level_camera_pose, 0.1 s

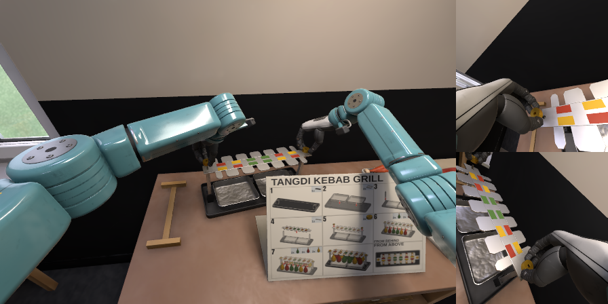R 285 380 541, 0 100 0, -63 0 78, 16, tips 15 31 124, 24 62 125, 6 62 125. L -67 362 447, 0 100 0, 70 0 -71, 16, tips 15 -32 124, 24 -62 125, 6 -63 125. Base. Head -6 36. Camera 563, 0 59 81, 100 0 0
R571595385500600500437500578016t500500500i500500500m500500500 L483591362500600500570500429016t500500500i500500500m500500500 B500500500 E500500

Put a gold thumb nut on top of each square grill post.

R571596385500600500437500578001t500512497i499495499m500493497 L484592362500600500570500429001t502486496i498509498m501506497
